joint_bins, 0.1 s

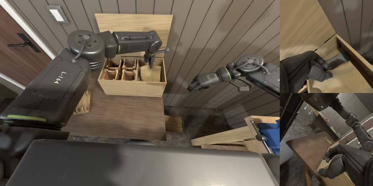R joints 64 79 -70 109 -50 68 100, 404 -261 212, 5 21 -98, -12 97 20, 26, tips 13 20 105, 20 58 106, 5 58 105, -8 34 55, -18 33 50. L joints 96 -1 -111 56 86 -66 66, 619 -45 173, -26 -3 -97, -96 -10 26, 0, tips 13 -28 106, 22 -40 105, 6 -41 105, -8 -36 47, -18 -35 42. Torso joints 754. Base. Head 3 57. Camera 124 1 610, 54 3 -84, 5 -100 0

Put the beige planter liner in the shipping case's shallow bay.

130 128 127 128 128 128 128 83 128 128 128 128 128 128 128 128 128 128 128 128 128 128 128 123 126 134 119 123 126 122 0 128 128 128 128 128 128 128 128 128 128 128 128 128 128 128 127 128 128 128 128 128
